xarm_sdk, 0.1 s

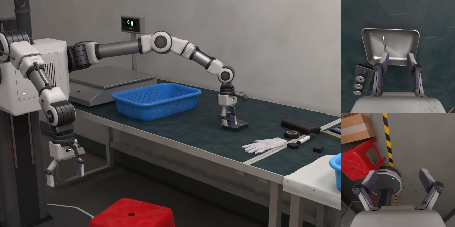R 679 -247 55, 0 0 -100, 0 -100 0, 96. L 619 640 22, 9 0 -100, 0 -100 0, 44. Camera 1919 -1020 694, -68 68 -29, 71 71 -1
right.set_servo_cartesian([679.4, -247.5, 54.8, 179.9, 0.1, 0.0])
right.set_gripper_position(850)
left.set_servo_cartesian([619.4, 640.2, 22.3, -179.8, -5.4, -0.2])
left.set_gripper_position(391)

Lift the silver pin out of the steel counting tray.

right.set_servo_cartesian([679.3, -247.5, 54.9, 180.0, 0.1, 0.0])
left.set_servo_cartesian([610.8, 632.0, 21.6, -180.2, -2.4, -0.2])
